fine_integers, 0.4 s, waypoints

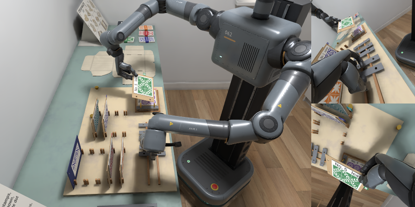R 398 -378 157, -57 69 -44, 29 -33 -90, 0, tips 17 38 123, 24 54 124, 6 52 124, -14 42 57. L 560 -11 35, 0 0 -100, 39 92 0, 13, tips 17 -26 108, 26 -66 109, 6 -44 75, -13 -40 67. Base. Camera 924 459 814, -48 -59 -65, -80 60 3
39816,-37823,15719,-19238,-7045,4300,0,1687,3841,12255,2412,5399,12402,560,5242,12431,-1351,4232,5669,56010,-1098,3491,-6198,-30781,17,1284,1702,-2580,10756,2573,-6631,10883,560,-4397,7468,-1309,-4015,6708,0,0,0

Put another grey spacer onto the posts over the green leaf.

36887,-39366,11519,-17027,-5313,5907,25,1984,6243,11127,2309,4161,11884,560,3932,11671,-1327,4153,5715,55963,-1119,3470,-6196,-30777,19,1249,1709,-2565,10758,2532,-6600,10875,560,-4398,7479,-1316,-4036,6668,-20,-1,4
